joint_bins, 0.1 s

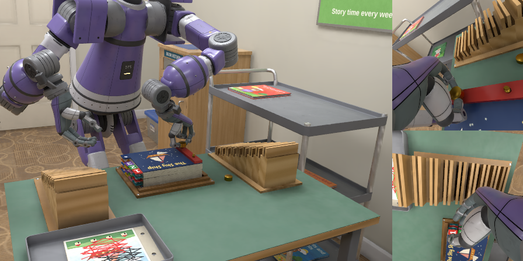R joints 5 36 32 131 67 -99 145, 364 -309 182, 64 65 -42, -29 -30 -91, 28, tips 15 26 125, 21 68 126, 4 69 125, -12 69 121. L joints 100 1 -113 92 -95 104 16, 353 9 76, 0 0 -100, 16 -99 0, 10, tips 17 -29 106, 18 -65 108, 7 -43 65, -10 -41 57. Torso joints 457. Base. Camera 1293 -787 538, -70 64 -31, 66 75 4

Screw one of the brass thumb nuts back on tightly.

128 128 128 128 128 128 128 75 128 128 128 128 128 128 128 128 128 128 128 128 135 128 118 146 108 122 104 0 128 128 128 128 128 128 128 128 128 128 128 128 128 128 128 128
